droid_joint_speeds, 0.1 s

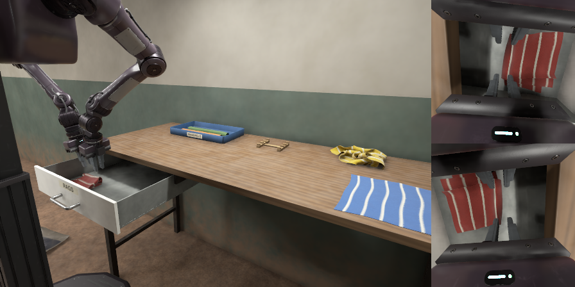R joints 59 4 -126 88 -38 -38 85, 275 52 796, 16 15 -98, 98 -16 14, 18. L joints 56 44 -122 103 -22 -31 31, 287 137 796, 11 -19 -98, -98 15 -14, 18. Torso joints 896. Base. Camera -432 -832 1202, 87 41 -28, 42 -91 0

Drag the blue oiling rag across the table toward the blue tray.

[0.21, 0.34, 0.16, 0.56, -0.28, -0.04, 0.15, 0.76, 0.18, 0.07, 0.18, 0.36, -0.64, -0.22, 0.40, 0.76, 0.000, 0.000, 0.000, 0.00]
